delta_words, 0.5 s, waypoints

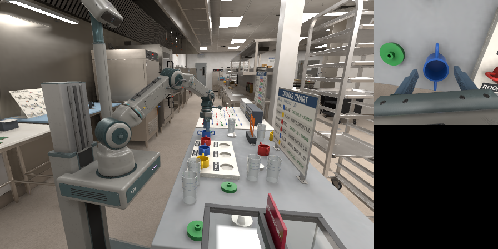R 131 359 1233, -1 100 0, 10 0 -99, 77. Base. Camera 422, 0 26 97, 100 0 0

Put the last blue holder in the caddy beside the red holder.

R down 30 near 1 tipaway 0 B500500500
